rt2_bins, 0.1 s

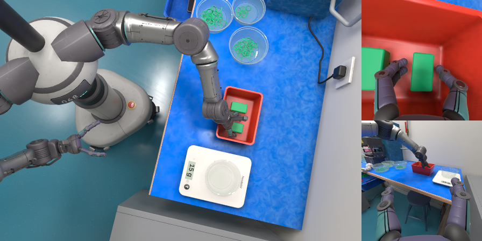R 260 -6 158, 33 94 -7, 94 -32 11, 83, tips 0 -50 96, 8 49 97, -8 49 97. L 443 382 25, 44 32 -84, 71 -70 10, 44, tips 0 28 96, 8 -27 97, -8 -27 97. Camera 444 152 1056, -11 8 -99, 53 85 1

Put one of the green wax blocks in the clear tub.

0 128 128 128 128 128 128 0 128 128 128 128 128 128 128 128 128 128 128 128 128 128 128 140 128 126 128 128 130 128 128 130 128
